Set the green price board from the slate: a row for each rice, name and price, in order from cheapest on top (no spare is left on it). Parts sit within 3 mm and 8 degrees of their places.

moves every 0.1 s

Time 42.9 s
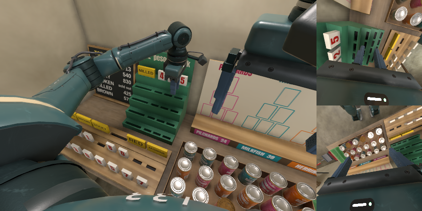C543 R535541282500600500417500556110e598497243 L515593365501600503458504409028e446553340 E534543

L484537466498500501500
L484538466498500501500
L483538467498500501500
L483537468
L483537467498500500500
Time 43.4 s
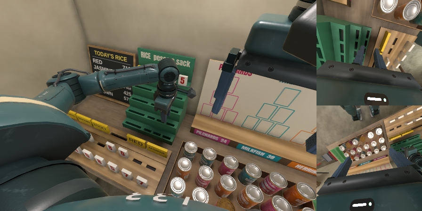C543 R535541282500600500417500556110e598497243 L506613346500600501458501409028e433563335 E534543

L484537467
L485538469e483508490
L486537472
L489531479
L494522487
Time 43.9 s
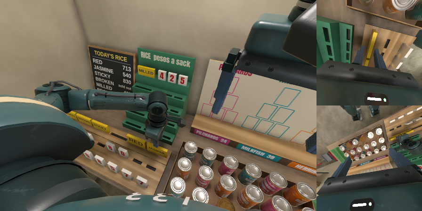C543 R535541282500600500417500556110e598497243 L499632331500600499458499409028e424568329 E534543

L497512494
L499504498
hold
L500500500
hold
L500504500
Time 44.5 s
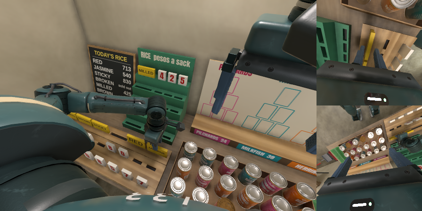C543 R535541282500600500417500556110e598497243 L498634330500600499458499409028e423569328 E534543

L500511500500501501500
L500515500
L500516500
L500513501
hold
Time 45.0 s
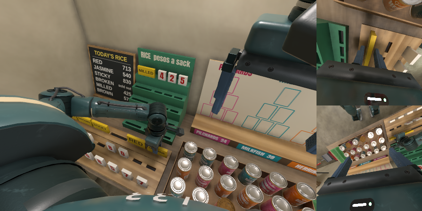C543 R535541282500600500417500556110e598497243 L498641330499600499458499409028e424572328 E534543

hold
L500499500500500500478
hold
hold
hold
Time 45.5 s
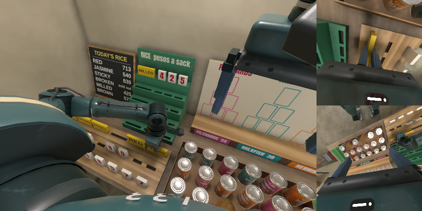C543 R535541282500600500417500556110e598497243 L498641330499600499458499409012e424572328 E534543

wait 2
L500499500
L500494500
L500486500
L500477502
L502470504
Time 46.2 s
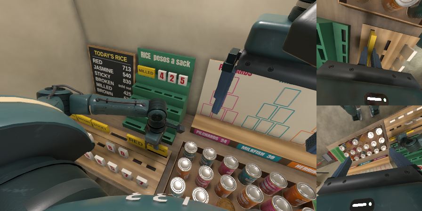C543 R535541282500600500417500556110e598497243 L498635331500600499458499409011e424570328 E534543

L504462513
L504457522e504482510
L498461532
L489467539
L483472543
